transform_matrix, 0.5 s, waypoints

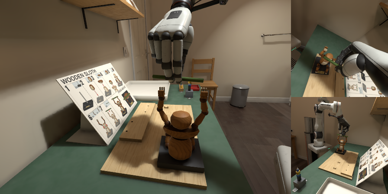R 485 66 264, 3 -1 -100, -6 100 -1, 5, tips 21 54 176, 33 80 178, 11 80 178, -14 60 79, -31 59 72. Camera 315 462 360, 55 -75 -35, -82 -57 -6
matrix: -0.998 -0.056 0.028 0.485 -0.056 0.998 -0.011 0.066 -0.027 -0.013 -1.000 0.264; gripper: 0.005; thumb: 0.021 0.054 0.176; index: 0.033 0.080 0.178; middle: 0.011 0.080 0.178; ring: -0.014 0.060 0.079; little: -0.031 0.059 0.072

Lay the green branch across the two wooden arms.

matrix: -0.935 -0.356 0.007 0.440 -0.356 0.935 0.002 0.131 -0.007 0.000 -1.000 0.276; gripper: 0.000; thumb: 0.027 0.096 0.157; index: 0.029 0.060 0.169; middle: 0.007 0.058 0.166; ring: -0.014 0.061 0.079; little: -0.030 0.059 0.072
